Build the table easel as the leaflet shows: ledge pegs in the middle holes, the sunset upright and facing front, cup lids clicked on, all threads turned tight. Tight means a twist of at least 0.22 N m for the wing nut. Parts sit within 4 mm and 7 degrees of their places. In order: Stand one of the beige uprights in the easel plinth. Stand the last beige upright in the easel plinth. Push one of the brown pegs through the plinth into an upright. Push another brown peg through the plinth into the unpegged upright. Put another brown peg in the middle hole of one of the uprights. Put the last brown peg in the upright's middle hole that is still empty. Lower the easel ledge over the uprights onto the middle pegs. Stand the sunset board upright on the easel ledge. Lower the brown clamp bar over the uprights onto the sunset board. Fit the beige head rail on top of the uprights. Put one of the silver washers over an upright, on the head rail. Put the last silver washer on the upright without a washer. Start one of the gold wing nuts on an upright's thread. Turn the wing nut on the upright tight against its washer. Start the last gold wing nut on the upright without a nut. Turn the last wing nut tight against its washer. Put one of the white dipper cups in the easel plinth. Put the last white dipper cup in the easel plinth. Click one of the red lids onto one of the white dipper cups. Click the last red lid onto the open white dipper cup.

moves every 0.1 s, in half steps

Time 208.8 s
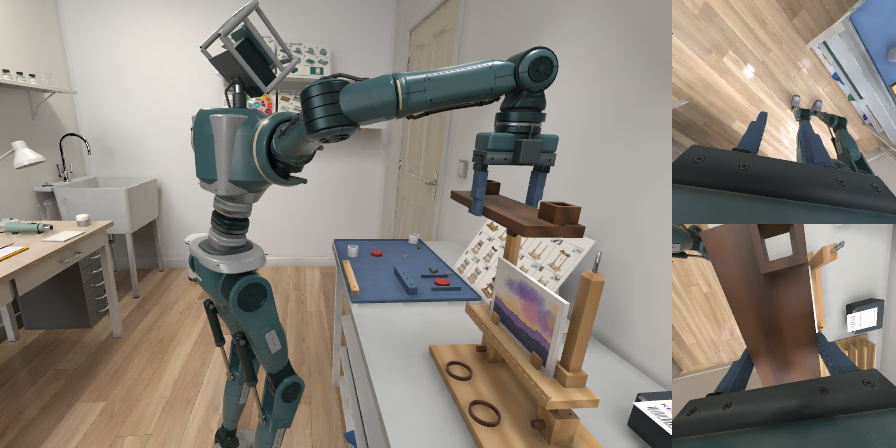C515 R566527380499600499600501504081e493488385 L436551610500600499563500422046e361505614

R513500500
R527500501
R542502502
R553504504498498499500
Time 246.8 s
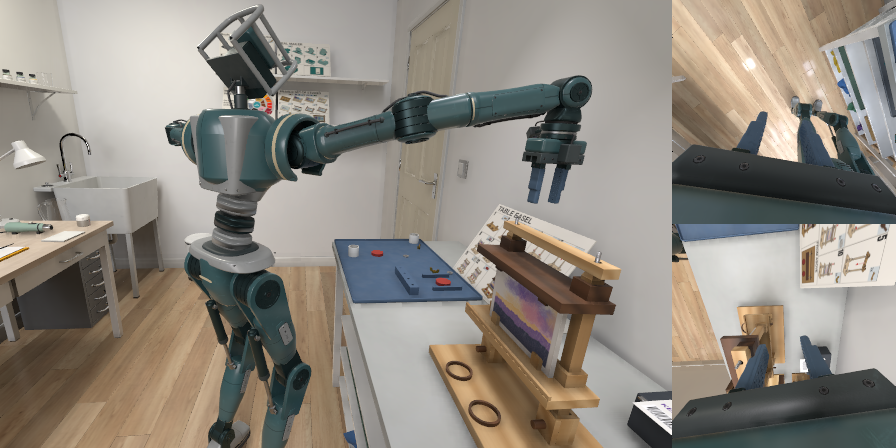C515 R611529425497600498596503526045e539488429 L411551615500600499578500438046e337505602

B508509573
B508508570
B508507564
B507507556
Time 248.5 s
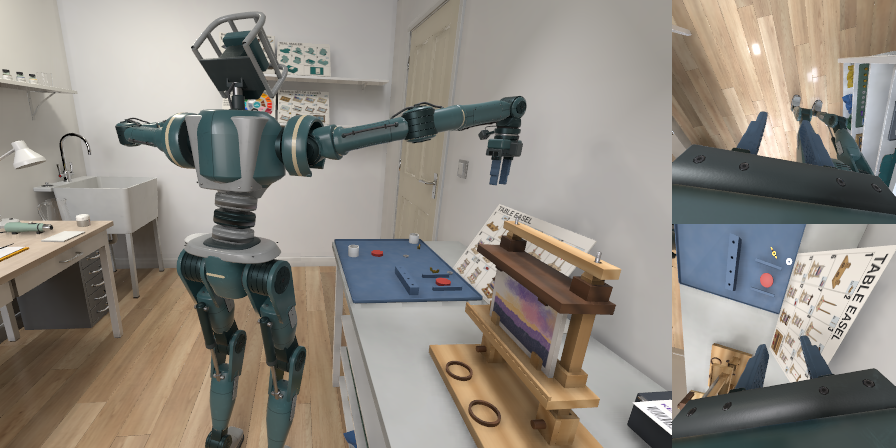C515 R622531494498600497582503558045e553491473 L373551612500600499594499465046e307505577

R490576535500470500500
R485588544501466498500
R484594546501464498500
R484592546502464501500
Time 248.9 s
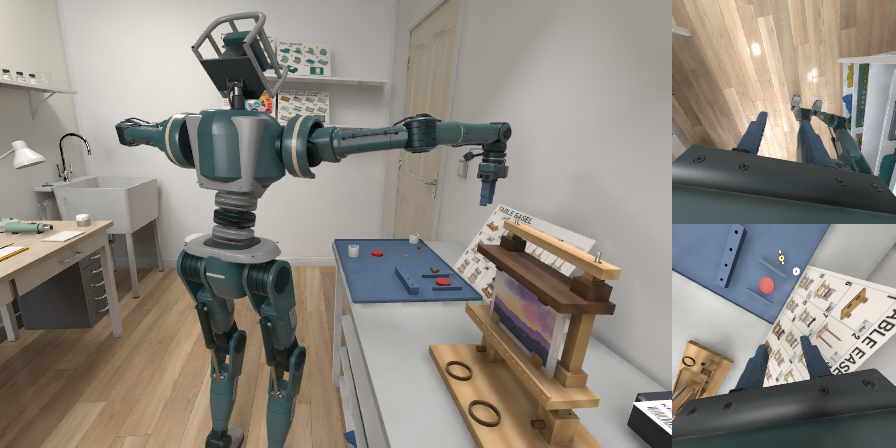C515 R619551504499600497564502577045e553497470 L373551612500600499594499465046e307505577

R486594547502464501500
R486594547500462500500
R487592546501462498500
R487592546501464498500
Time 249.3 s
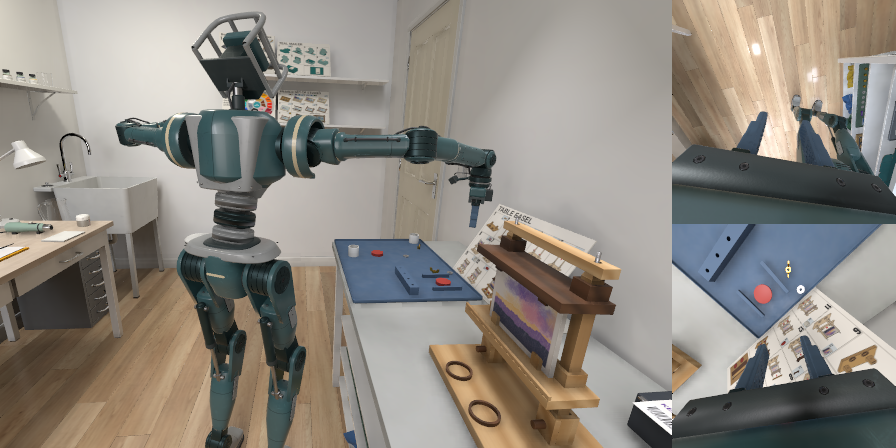C515 R616572514499600498540502592045e554505474 L373551612500600499594500465046e307505577

R484594546501464498500
R486594547500464500500
R486592547500464500500
R486590547503464500500
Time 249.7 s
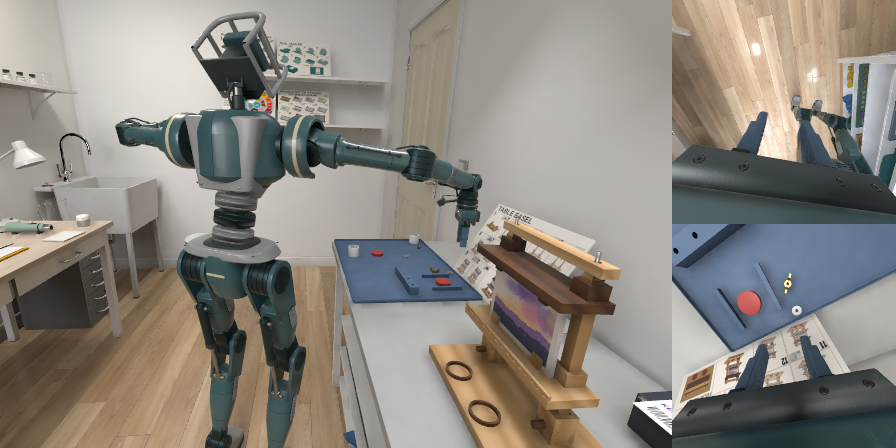C515 R613590523499600498517502599045e556518480 L373551612500600499594499465046e307505577

R488582541501468498500
R490570535501472498500
R493548525501480498500
R496528512500490500500
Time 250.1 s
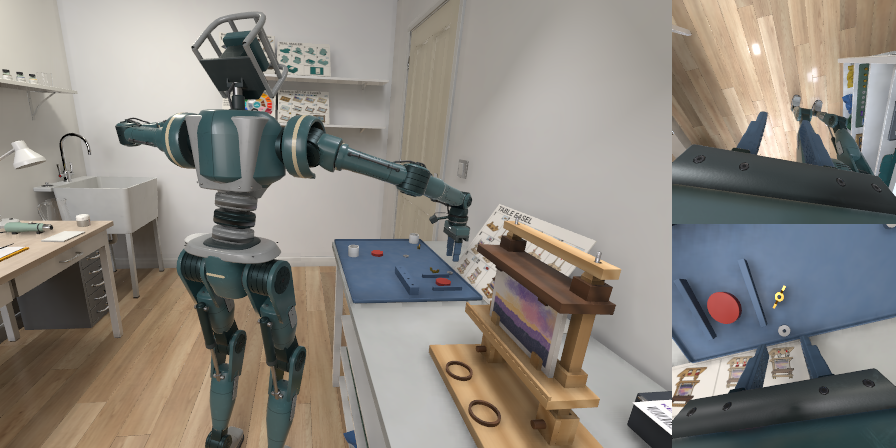C515 R610607532500600499492501600045e555529487 L373551612500600499594500465046e307505577

R498510506500496500500
hold
hold
hold
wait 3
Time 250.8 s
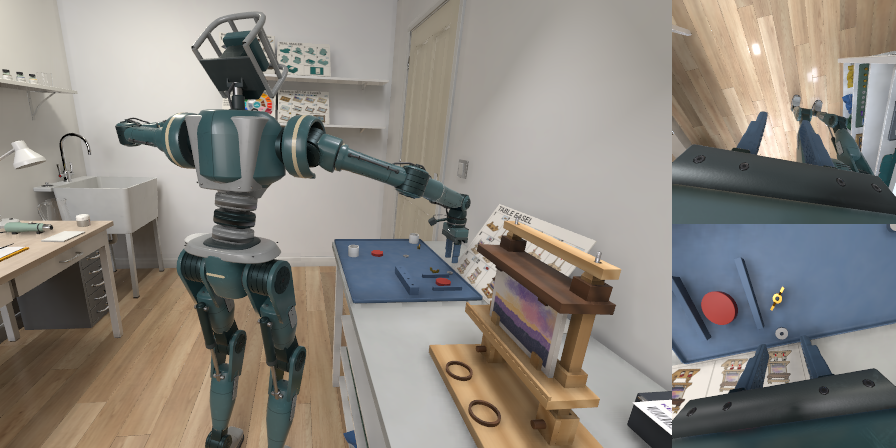C515 R610608533500600499490501600045e555530488 L373551612500600499594499465046e307505577

R501506498
R501512498
R500526497500502500500
R501538496
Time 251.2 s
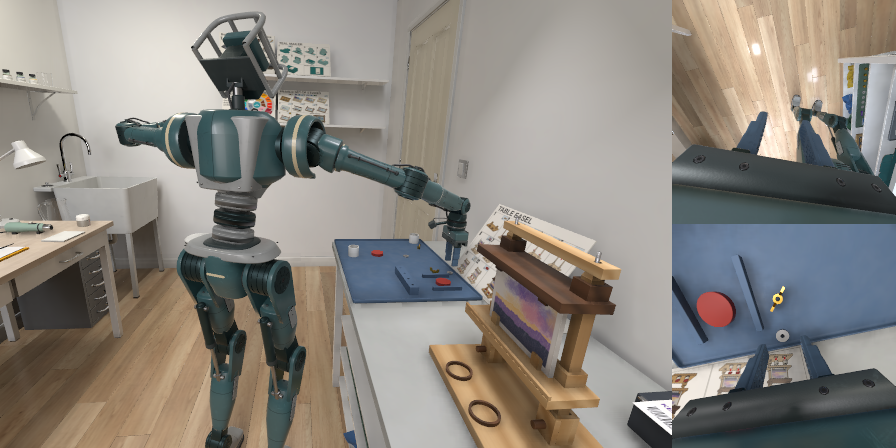C515 R610612532500600499491501600045e554531489 L373551612500600499594499465046e307505577

R501542496
R501540498
R501532498
R500522500
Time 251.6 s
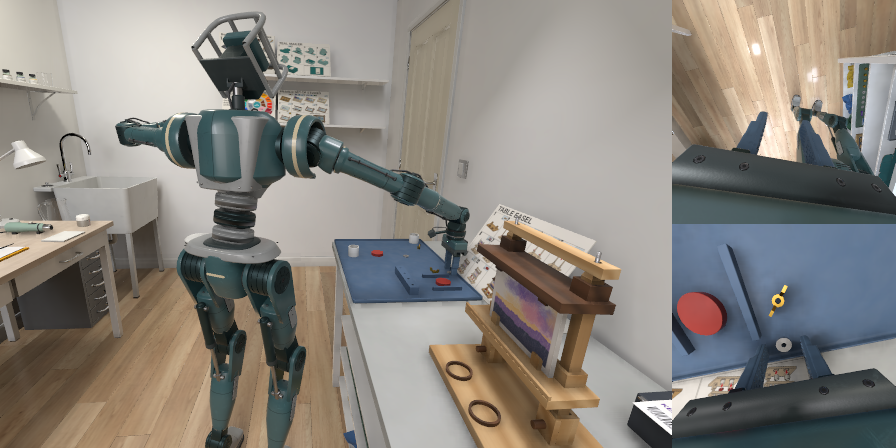C515 R610620532500600499491501600045e553536492 L373551612500600499594499465046e307505577

R500512500
R500506500
hold
R500502500
R500502500500500500460
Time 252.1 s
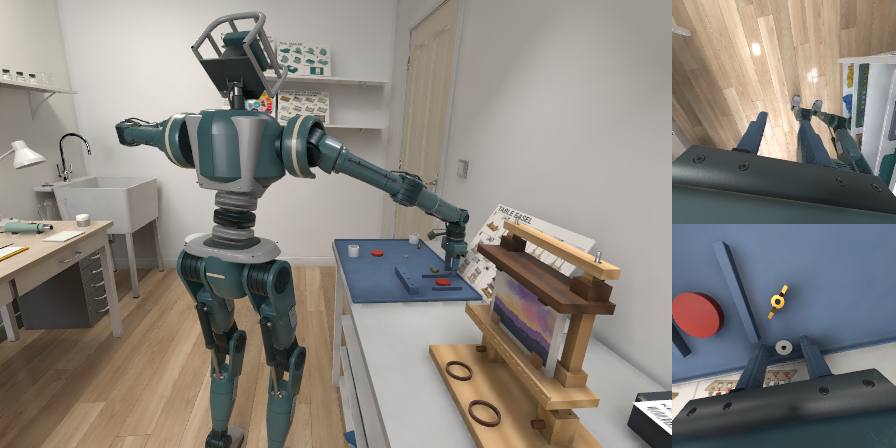C515 R610621532500600499491501600045e553537493 L373551612500600499594499465046e307505577

R500500500500500500460
R500500500500500500460
R500500500500500500465
hold
